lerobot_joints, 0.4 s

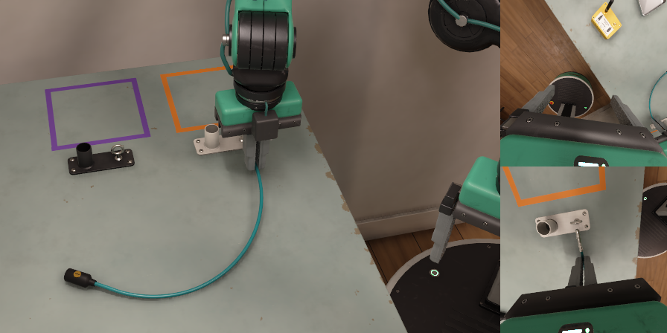R joints 10 125 -29 137 105 -55 -16, 327 -451 30, 0 0 -100, -72 70 0, 4. L joints 92 3 -65 92 93 -115 90, 494 -83 199, 0 0 -100, 0 -100 0, 110. Torso joints 468. Camera 1044 -75 812, -63 -34 -70, -50 86 4
{"right_j1.pos": 9.8, "right_j2.pos": 125.1, "right_j3.pos": -29.0, "right_j4.pos": 136.7, "right_j5.pos": 104.9, "right_j6.pos": -54.6, "right_j7.pos": -15.9, "right_grip.pos": 4, "left_j1.pos": 92.0, "left_j2.pos": 3.1, "left_j3.pos": -64.7, "left_j4.pos": 91.7, "left_j5.pos": 92.9, "left_j6.pos": -115.3, "left_j7.pos": 89.7, "left_grip.pos": 100, "t1.pos": 467.6}

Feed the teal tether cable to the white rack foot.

{"right_j1.pos": 4.3, "right_j2.pos": 131.6, "right_j3.pos": -28.5, "right_j4.pos": 136.6, "right_j5.pos": 109.2, "right_j6.pos": -46.9, "right_j7.pos": -19.2, "right_grip.pos": 0, "left_j1.pos": 92.0, "left_j2.pos": 3.0, "left_j3.pos": -64.8, "left_j4.pos": 91.7, "left_j5.pos": 92.9, "left_j6.pos": -115.3, "left_j7.pos": 89.8, "left_grip.pos": 100, "t1.pos": 468.0}
